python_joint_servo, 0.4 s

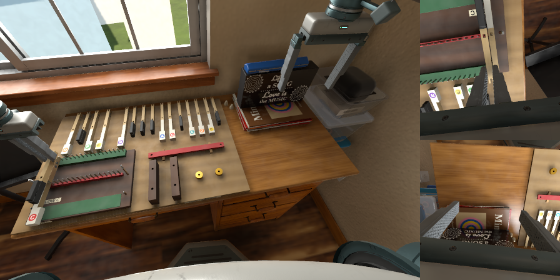R joints 109 55 -88 112 -73 102 -121, 527 -309 281, 0 0 -100, 0 100 0, 128. L joints 101 80 -104 116 -90 86 -138, 469 485 101, 0 0 -100, -10 99 0, 12. Torso joints 648. Base. Camera 129 -5 576, 61 -5 -79, -8 -100 0
right.servo_j([1.895, 0.963, -1.530, 1.954, -1.280, 1.783, -2.116])
right.gripper.move(0.128)
left.servo_j([1.758, 1.397, -1.820, 2.032, -1.574, 1.498, -2.407])
left.gripper.move(0.012)
torso.move(0.648)
base.move(0.000, 0.000, 0.000)

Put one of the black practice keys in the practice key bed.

left.servo_j([1.731, 1.395, -1.832, 2.030, -1.594, 1.466, -2.407])
left.gripper.move(0.008)
